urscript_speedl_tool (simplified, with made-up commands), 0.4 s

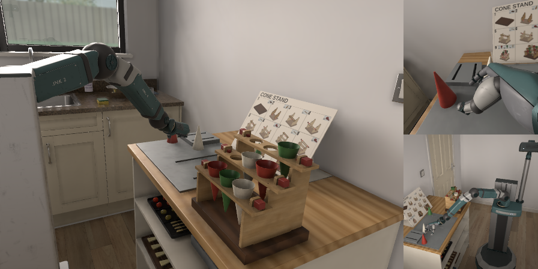R -97 411 1245, -24 67 70, 95 0 32, 34, tips 15 13 125, 15 81 126, 7 43 74. Base. Camera 473, 1 31 95, 100 -4 0

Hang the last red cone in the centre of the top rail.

speedl(in_tool([0.020, -0.010, 0.062, -0.03, 0.23, 0.03]), a=5)
rq_move(164)
set_thumb([0.000, 0.000, 0.000])
set_index([0.000, 0.000, 0.000])
set_middle([0.000, 0.000, 0.000])
set_base([0.000, 0.000, 0.000])
